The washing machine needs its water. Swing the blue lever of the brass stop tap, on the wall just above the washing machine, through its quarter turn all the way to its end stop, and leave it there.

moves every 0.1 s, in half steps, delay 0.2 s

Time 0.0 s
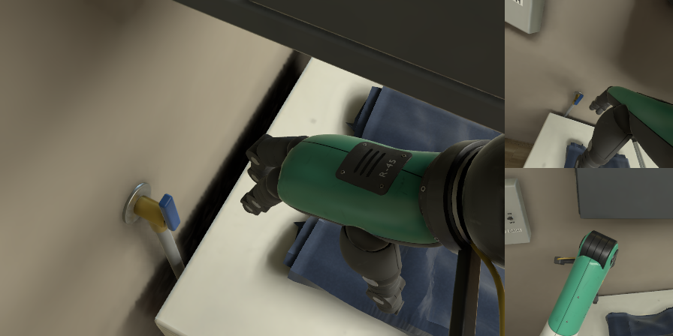C563 R513613289500600500425500566119t521486652i530630654m506630655

hold
R497502501499504504500t500506501i500494501m500494500
R497504503499508508500t500511501i500489501m500488500
R497508503500514513500t500511501i500488501m500488500
R494512504498520518500t500512500i500489500m500488500
R491518507496524522500t500512500i500489500m500488500
R488520509497528525500t500512500i500490500m500488500
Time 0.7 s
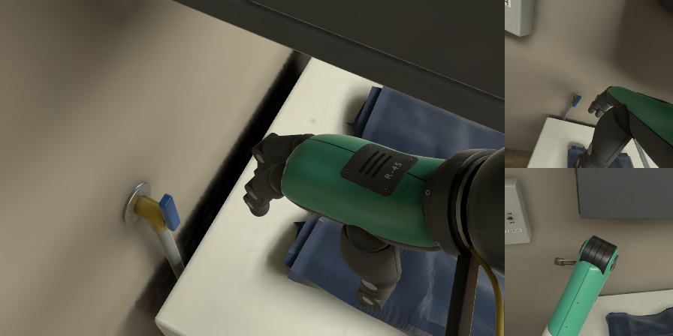C563 R511615290488599499434493575094t521501653i530614655m506616654

R486520508497528525500t500502500i500501500m500499500
R486522508497528525500t500509500i500496500m500498500
R486524508497528525500t500502500i500498500m500497500
R485522507497528525500t500504500i500497500
R485522507497528526500t500501500i500497500m500495500
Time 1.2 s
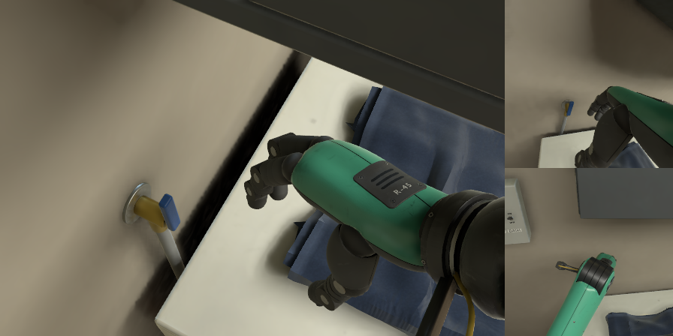C563 R507621292467595501457484589075t521512653i530607655m506608655

R486524508497528526500t500507500i500496500m500499500
R486524508497528525500t501516499i500490499m500496499
R485524507497528525500t500499500i500501500m500499500
R483524505497528525500t500495500i500501500
R483524505497528525500
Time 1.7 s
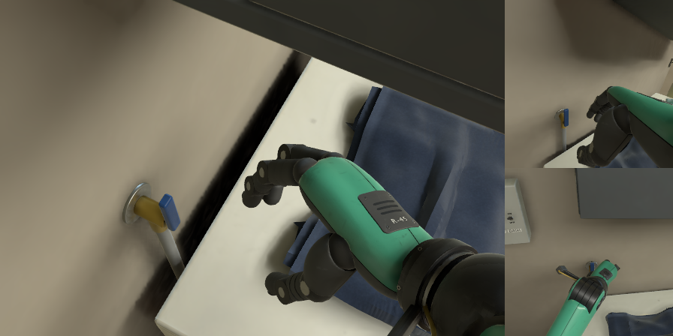C563 R502626294447584509487481597059t522522653i530600654m506602654

R485524505497528525500
R483524506499528525500
R483522506499528525500
R483524505497528525500
R485522505495528524500
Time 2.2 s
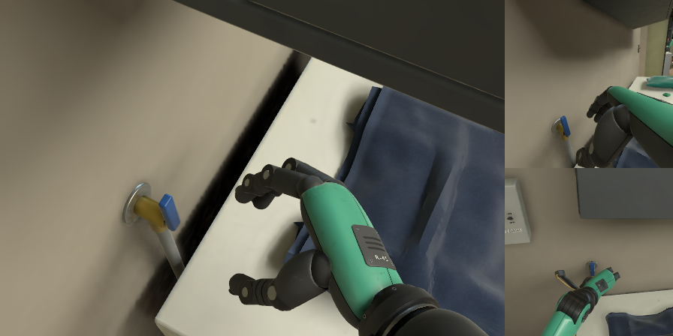C563 R496633297431568525520486597070t522513653i530603655m506603655

R486520503496526522500
R490514503499522519500
R491512501499516515500
R496506500499510508500
hold
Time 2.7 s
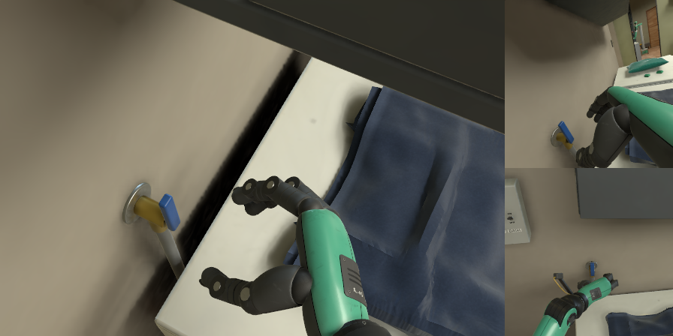C563 R493637298426556537541494591070t522513653i530603655m506603655

hold
hold
R488500509500500504500
R477498515503502510500
R466496522503502514500
R459494525505502517500
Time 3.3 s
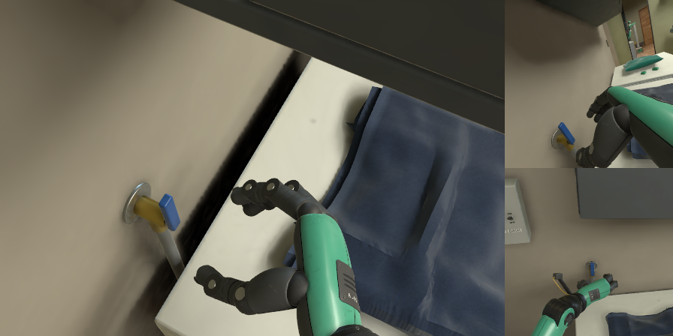C563 R491637299425554538542495590070t522513653i530603655m506603655

R455494528505502517500
R457492529505502517500
R467492531505502517500
R479492533505502517500
R493496530503502514500
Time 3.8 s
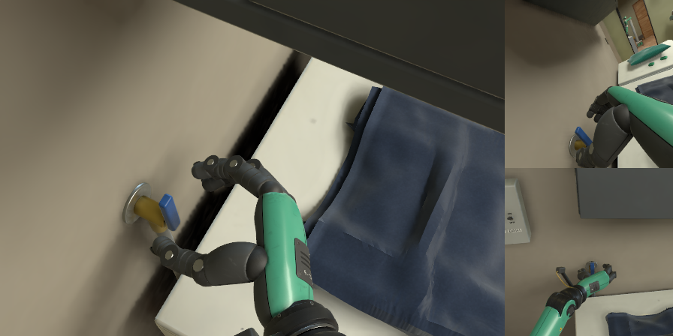C563 R480634307418540542545498589070t522513653i530603655m506603655

R505500527502502511500
R513502524496504511500
R514502520489506513500
R516506521484506513500t500502500
R516508525483506513500t501506500
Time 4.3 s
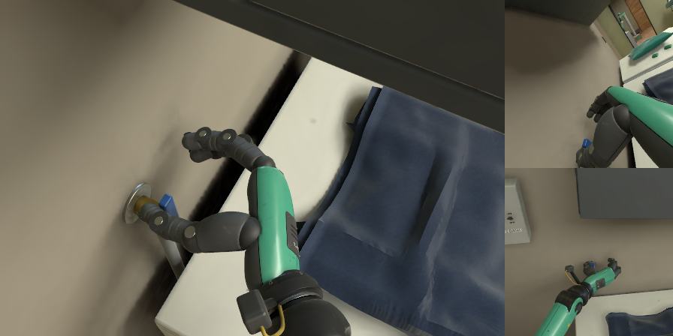C563 R479634314415530543547504588074t521509653i530603655m506603655

R518510526481506512500t501510501
R518514526483506513500t501512501
R517518523483506513500t502514501
R516522521483506513500t502516500
R516526521483506513500t501516500
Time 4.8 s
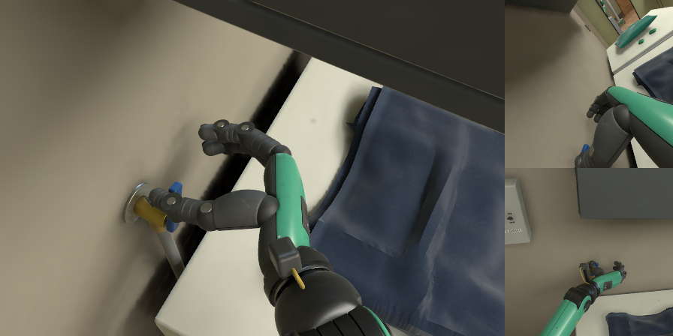C563 R483636320414526543549525584078t521505653i530603655m506603655

R517530519481506512500t501516500
R513532516481506512500t500516499
R512534513483506513500t500515499
R512538509483506513500t499514499
R509540503481506512500t498512499
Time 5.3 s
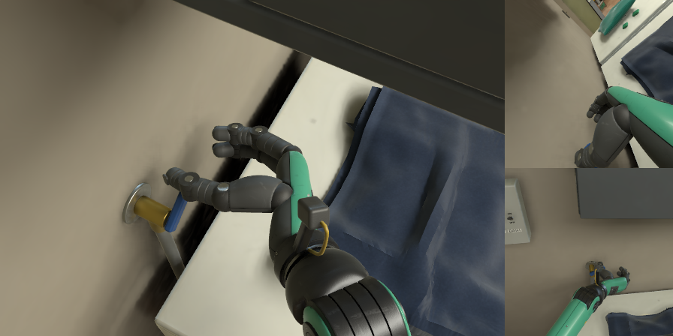C563 R485643325413521544548547574070t524513653i530603655m506603655

R506538500483506511500t497511499
R505534498486504508500t496510499
R504530495489502507500t495509499
R504528495492502504500t494509499
R506524496496500500500t492509500
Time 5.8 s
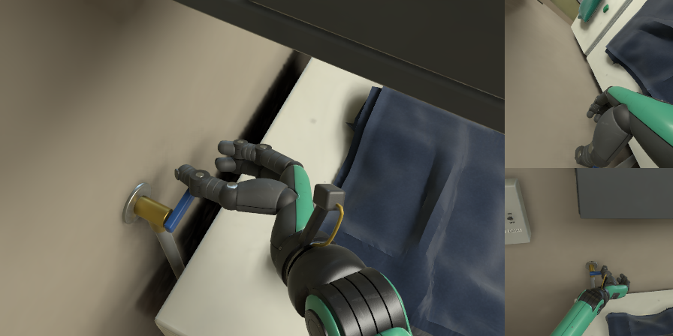C563 R486650325413518545546561565068t525515653i530603655m506603655

Rt491510500
Rt489511499
R501518496t489512499
Rt488512499
R502522494t487513499
R502524494500500496500t487513498
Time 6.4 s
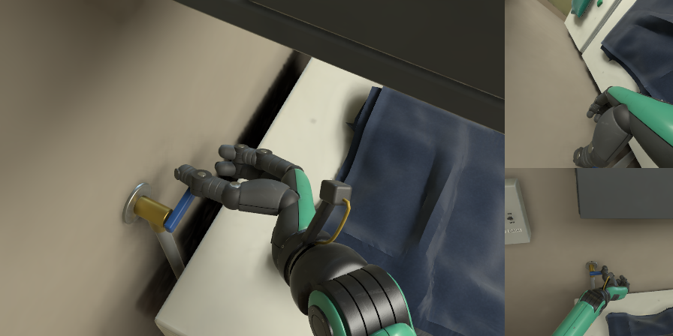C563 R486651326412517545545564563072t526511654i530603655m506603655

R502526494t486514498
R502528494
Rt485515498
Rt484516498
Rt483517497
hold
R501526492t482514498i500504500m500504500
R501516492t482507498i500509500m500510500
R503502492t481500499i500514500m500515500
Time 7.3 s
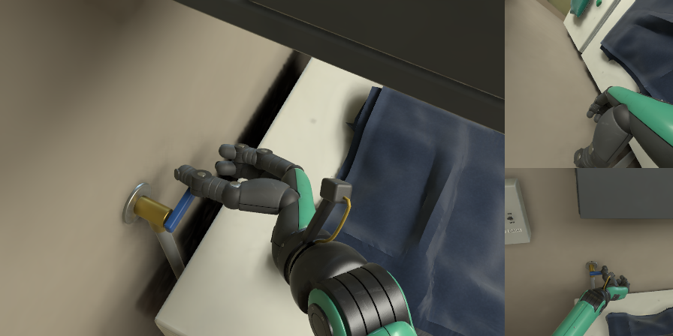C563 R486651326413517546545564562072t524510653i530603655m506603655

R509496488t482496499
R517492483t485494499
R534490478t489495499
R548488473t492497499
R562486465t501496500
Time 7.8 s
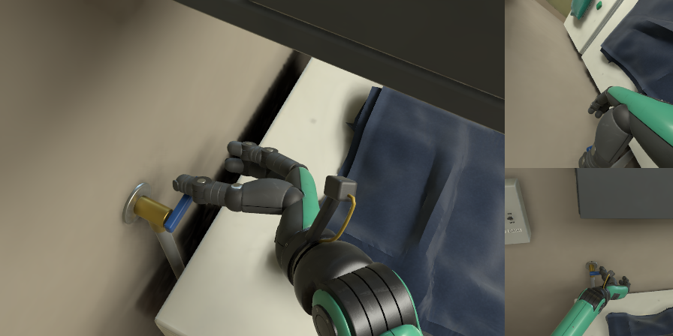C563 R490647323413519546546564562094t507503653i530618655m506618655

R570482460t513496501
R570484460t516496501
R562486465t513498501
R548490475
R532492482
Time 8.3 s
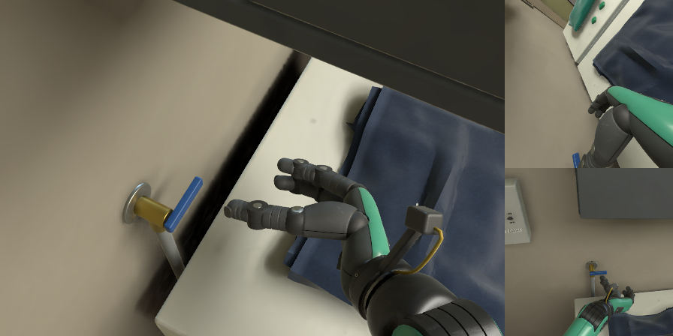C563 R508643314413519546546563562099t519498653i530618655m506618655

R516496491t501500500
hold
R500500500
hold
hold
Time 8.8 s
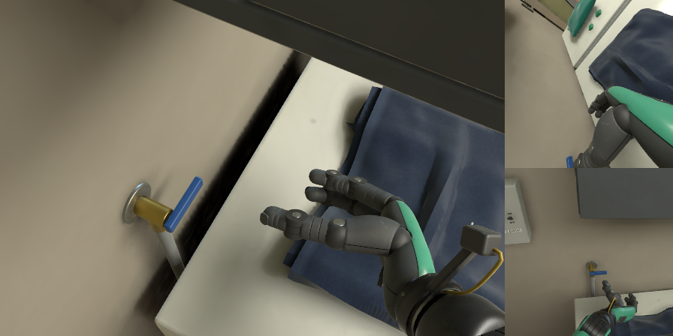C563 R512642311413519545546563562099t521498654i530618655m506618655

hold
hold
hold
hold
hold
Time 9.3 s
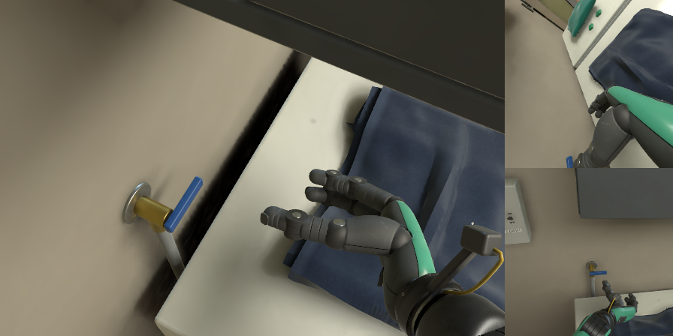C563 R512642311413519545546563563100t521498654i530618655m506618655

hold
hold
hold
hold
hold
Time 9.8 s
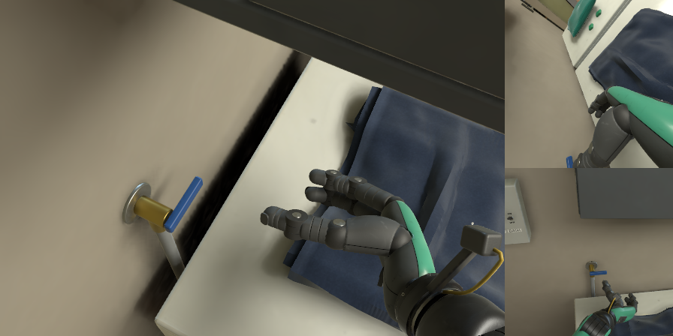C563 R512642311413519545546563563100t521498654i530618655m506618655

done
